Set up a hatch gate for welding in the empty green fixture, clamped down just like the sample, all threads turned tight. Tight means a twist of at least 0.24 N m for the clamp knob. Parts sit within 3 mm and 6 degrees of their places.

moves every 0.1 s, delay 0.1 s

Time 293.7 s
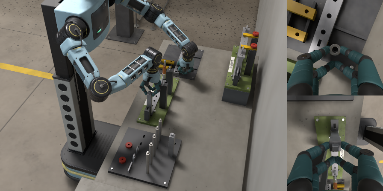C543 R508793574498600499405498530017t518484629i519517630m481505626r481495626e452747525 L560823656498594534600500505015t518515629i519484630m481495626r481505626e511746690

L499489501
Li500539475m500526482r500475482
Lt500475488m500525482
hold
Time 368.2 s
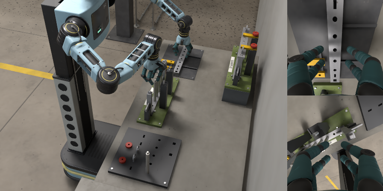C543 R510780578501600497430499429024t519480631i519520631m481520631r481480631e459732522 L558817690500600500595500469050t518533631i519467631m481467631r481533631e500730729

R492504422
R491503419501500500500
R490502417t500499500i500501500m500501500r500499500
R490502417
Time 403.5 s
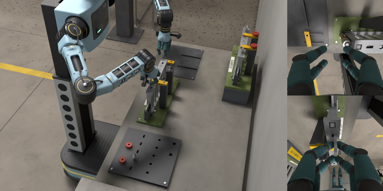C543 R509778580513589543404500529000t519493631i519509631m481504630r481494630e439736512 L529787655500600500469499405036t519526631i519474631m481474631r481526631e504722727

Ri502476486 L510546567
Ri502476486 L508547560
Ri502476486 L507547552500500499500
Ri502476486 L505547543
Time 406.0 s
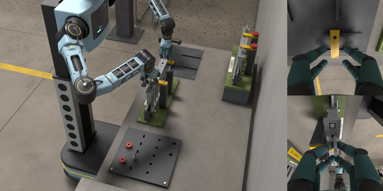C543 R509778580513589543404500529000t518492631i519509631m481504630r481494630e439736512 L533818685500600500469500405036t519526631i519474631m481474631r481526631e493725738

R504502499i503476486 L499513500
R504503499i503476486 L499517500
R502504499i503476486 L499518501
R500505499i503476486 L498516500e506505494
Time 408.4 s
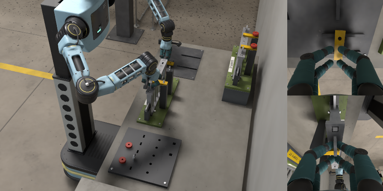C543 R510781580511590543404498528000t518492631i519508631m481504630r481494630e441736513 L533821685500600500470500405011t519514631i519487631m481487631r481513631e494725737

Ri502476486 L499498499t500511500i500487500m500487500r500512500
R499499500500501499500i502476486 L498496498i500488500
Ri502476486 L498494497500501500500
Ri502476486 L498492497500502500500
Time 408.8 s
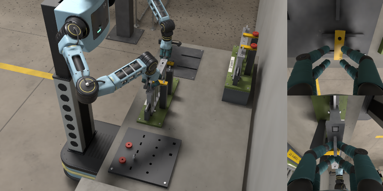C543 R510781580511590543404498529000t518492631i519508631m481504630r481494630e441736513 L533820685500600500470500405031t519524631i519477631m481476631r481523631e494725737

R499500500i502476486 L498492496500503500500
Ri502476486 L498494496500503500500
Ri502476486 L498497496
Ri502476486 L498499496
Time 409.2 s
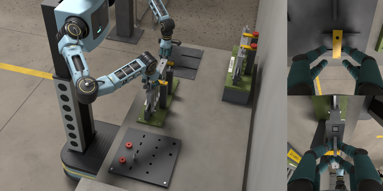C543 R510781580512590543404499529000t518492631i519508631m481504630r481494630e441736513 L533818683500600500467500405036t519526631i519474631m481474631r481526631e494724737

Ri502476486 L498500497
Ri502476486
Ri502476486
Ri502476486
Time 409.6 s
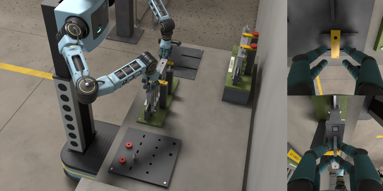C543 R510781580512590543404499529000t518492631i519508631m481504630r481494630e441736513 L532818682500600500467500406036t519526631i519474631m481474631r481526631e494725737

Ri502476486
Ri502476486
Ri502476486
R499501500i502476486 L499503500
R499503500i502476486 L499509500500501499500
R499505500i502476486 L498514500
R499504500t500513494i502478488m500482490r500517491 L498518500
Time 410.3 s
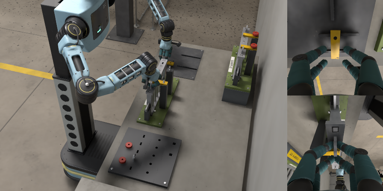C543 R510782580512590543404499529000t518492631i519509631m481504630r481494630e441737513 L532821683500600500466500406036t519526631i519474631m481474631r481526631e494725736

Rt500506497i501490495m500492496r500508496 L499517500
Rt500499500i500501500m500501500r500499500 L499516500t500497500i500502500m500502500r500497500
Rt500497500i500503500m500503500r500497500 L499512500t500491500i500510500m500510500r500491500
Rt500495500i500504500m500504500r500496500 L499508500t500489497i500515496m500515496r500485496
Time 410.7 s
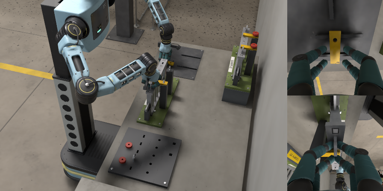C543 R510783580512590543404499529003t518491631i519510631m481506631r481492630e441737513 L532826683500600500466500406030t519522631i519476631m481476631r481523631e495728735

R498494499t500492500i500507500m500508500r500494500 L499504500t500494500i500505500m500505500r500495500
R497486496t500492500i500508500m500508501r500494501 L499502500t500499500i500501500r500499500
R496473490t500495500i500505500r500495501 Lt500487496i500519493m500518494r500481493
R494464483499500500500t500499500i500501500m500504500 Lt500475488i500536480m500535481r500465480
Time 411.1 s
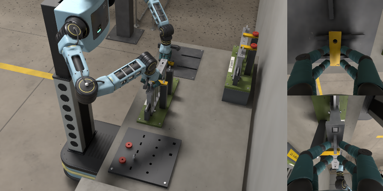C543 R510779579512590543404499529018t518483631i519517631m481514631r481486631e440735512 L532827682501600500466500406020t519518631i519482631m481482631r481518631e496728734

R492471474498500500500t500501500i500499500m500502500r500498500 Lt500471483i500542472m500541472r500459472
R490487466497500501500 Lt500473485i500539474m500539475r500462475
R487507456496500502500i500499500 Lt500475486i500538475m500537476r500463476
R485521448495500502500 Lt500475487i500538476r500463477
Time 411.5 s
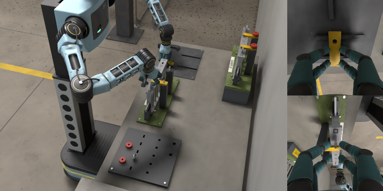C543 R507774569512591540404499530017t518484631i519517631m481516631r481484631e435731509 L532827682501600500466500406017t519516630i519483630m481483630r481516630e496728734

R482528440494500502500 L499497500
R481531433493500502500m500501500r500499500 L499494500
R479532430492500502500 L499488500
R479533427491500502500 L499481500
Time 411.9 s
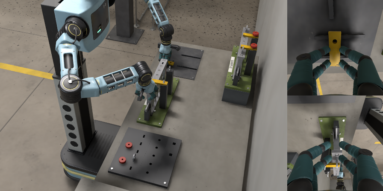C543 R502783549510593534405499530016t518484631i519516631m481516631r481484631e424728506 L532826683501600500466500406017t519516630i519483630m481483630r481516630e495728735

R479533427491500502500 L499482500
R479533427491500502500 L500487500
R480532429492500503500
R481531432492500503500
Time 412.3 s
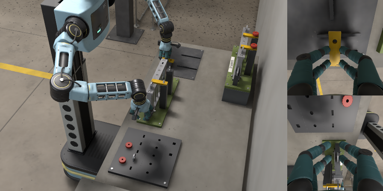C543 R496794526508596526405500530016t518484631i519516631m481516631r481484631e417725505 L532821682501600500466500406017t519516630i519483630m481483630r481516630e494726736

R483531438492500502500
R485530445492500501500
R488532455494500501500
R490535463495500501500
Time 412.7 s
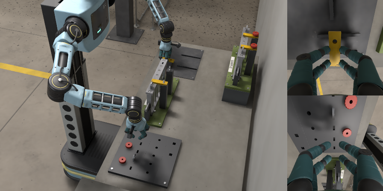C543 R492803508506598519404500530016t518484631i519516631m481516631r481484631e416726505 L532821682501600500466500406017t519516630i519483630m481483630r481516630e494726736

R493535474
R495531482
R497522490
hold
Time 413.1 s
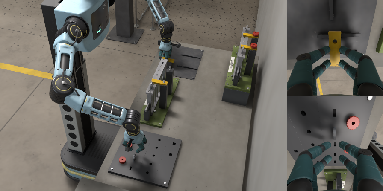C543 R490813500505598517404499529016t518484631i519516631m481516631r481484631e418729506 L532821682501600500466500406017t519516630i519483630m481483630r481516630e494726736

hold
hold
hold
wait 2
R500499501
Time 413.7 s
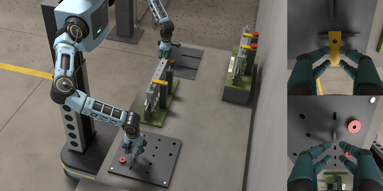C543 R490815500505598517404500530016t518484631i519516631m481516631r481484631e419730506 L532821682501600500466500406017t519516630i519483630m481483630r481516630e494726736

hold
R500499502
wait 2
Lt500476487r500464477
hold
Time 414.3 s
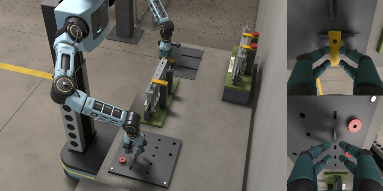C543 R490815500505598517404500530016t518484631i519516631m481516631r481484631e419730506 L532821682501600500466500406017t519516630i519483630m481483630r481516630e494726736

hold
R499506500500501500500 L499489499i500539475r500463477
R498513499 L499478496t500475487i500539474m500538475r500463476
R498519499 L498461489
R498522500 L498449482
R499521500 L497444474
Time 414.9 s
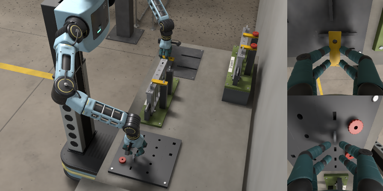C543 R490819500505598517405499530016t518484631i519516631m481516631r481484631e420732507 L532814681501600500466500406017t519516630i519483630m481483630r481516630e494723737

R499519501t500505500i500495500m500495500r500505500 L496445467501499501500
R499514501 L495448457
R499509500t500505500i500495500m500495500 L494450448500499501500e527498476
Rt500505500i500495500m500495500r500505500 L494454439500499500500
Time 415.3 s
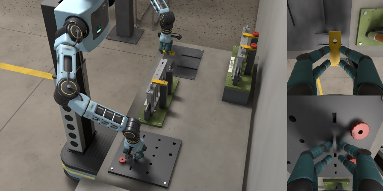C543 R490825500505598517405500530008t518488631i519513631m481513631r481487631e422735508 L531797670500600500467500406017t519516630i519483630m481483630r481516630e498722734

Rt500505500i500495500m500495500r500505500 L492458434
Rt500505500i500495500m500495500 L491464430500499500500
Rt500499500i500500499m500495500r500505500 L491468427499498500500
Rt500502499i500497499m500499500r500501500 L490472428
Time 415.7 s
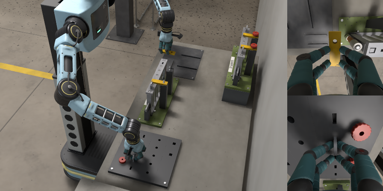C543 R490825500505599516405500530003t518491632i519510632m481508631r481492631e422735508 L529785649500600500468500405017t519516630i519483630m481483630r481516630e510723720

Rt500513494i500480490m500483491r500517491 L490476431
R499497501t500524486i500465477m500469477r500531477 L490482438
R499493501t500530479i500457465m500461465r500539466 L490488446
R499486501i500458465m500462466 L492494456
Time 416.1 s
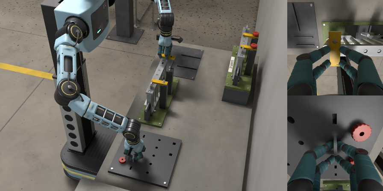C543 R490825500505599516405500530000t518493630i519509631m481505630r481495630e421735508 L527778628500600500469500405017t519516630i519483630m481483630r481516630e518724702

R499480501t501528481m500463467r500537468 L493497466
R499483502 L494498477
L496499485
hold
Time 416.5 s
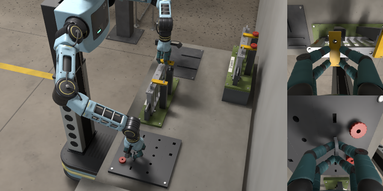C543 R490820500505599516405500530000t519494630i519509631m481504630r481495630e420732507 L525777616500600500469500405017t519516630i519483630m481483630r481516630e519724693

R500497501
hold
hold
hold
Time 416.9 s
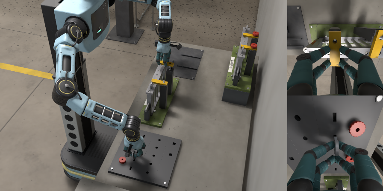C543 R490820500505598517405500530000t519494630i519509631m481504630r481495630e420732507 L525777615500600500469500405017t519516630i519483630m481483630r481516630e519724692

hold
hold
L499499502t500476488m500538474
Rt499527482i500458464 L499499503
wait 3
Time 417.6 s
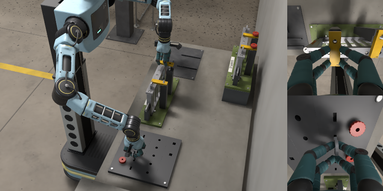C543 R490820500505598517405500530000t518494630i519509631m481504630r481495630e420732507 L525777615500600499469500405017t519516630i519483630m481483630r481516630e519724692

hold
L499501501500499500500
L499503500
L499506500
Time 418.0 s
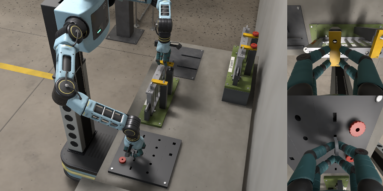C543 R490820500505598517405500530000t518494630i519509631m481504630r481495630e420732507 L525777615500600500470500405017t519516630i519483630m481483630r481516630e519724692

L500507501
L500508501
L500509501
L499511501
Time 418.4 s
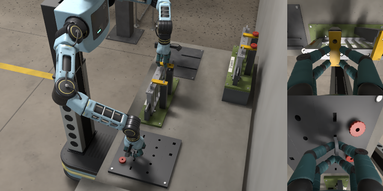C543 R490820500505598517405500530000t518494630i519509631m481504630r481495630e420732507 L525780615500600500470500405017t519516630i519483630m481483630r481516630e519725692

L499512502
L499512502
L499511502
L499508501
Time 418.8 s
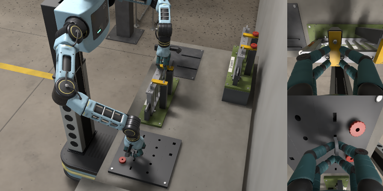C543 R490820500505598517405500530000t518494630i519509631m481504630r481495630e420732507 L525784615500600500470500405017t519516630i519483630m481483630r481516630e519727692

L499506501
hold
hold
hold
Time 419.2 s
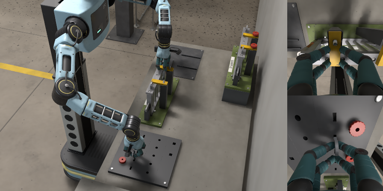C543 R490820500505598517405500530000t518494630i519509631m481504630r481495630e420732507 L525785615500600500470500405017t519516630i519483630m481483630r481516630e519727692

R499489504t501526483i500458463 Lt500487495i500522490m500522490r500479491
R499477508 Lt500501500i500501500m500500501r500501500
R499461515 Lt500502500i500498500m500498500r500502500
R499451524 Lt500504500i500496500m500496500r500504500
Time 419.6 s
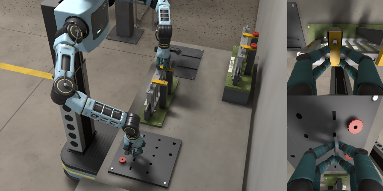C543 R490814501505599516405500530000t519494630i519509631m481504630r481495630e418730506 L525785615500600500470500405021t519519630i519481631m481482630r481519630e519727692

R499451534 Li500496500m500495500r500503500
R498458544 L499500503
R497466555 L500494505t500501500m500496501r500503501
R497471564501500501500 L501486509m500496501r500503501
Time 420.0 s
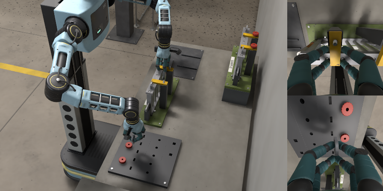C543 R490801513505599516405500531000t519494630i519509631m481504630r481495630e413723504 L525785615500600500470500405027t519521630i519478631m481479630r481521630e519727692

R497474572 L503475516m500498500r500502500
R498475578e510503500 L504468525m500500499
R500476581501499502500t499526483i501457462e520509501 L506470535t500501500i500499500m500499500r500501500
R502476583 L508476544t500502500r500501500e494483538
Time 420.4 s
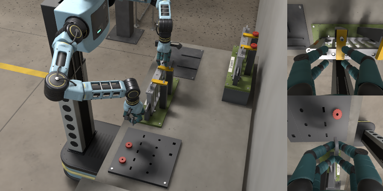C543 R489793536505599516405499531000t519494630i519509631m481504630r481495630e415723504 L526777621501600499470499405028t519522630i519477631m481477630r481523630e518724698

R505477583 L511481555i500498500e488485548
R508478582 L513483564t500502501m500499501r500501501
R513479582 L514484573r500501501
R517480581501500501500 L514484579
